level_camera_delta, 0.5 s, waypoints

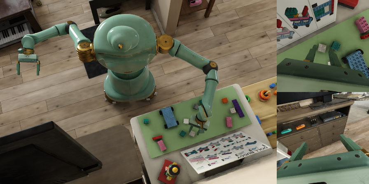R -722 1480 682, -2 36 -93, -99 -10 -1, 110. L 333 1557 316, -14 92 -36, -93 0 36, 41. Base. Camera 1635, -1 94 35, 100 1 0

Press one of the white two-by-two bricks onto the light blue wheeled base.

R500500500 L501510498499500500500
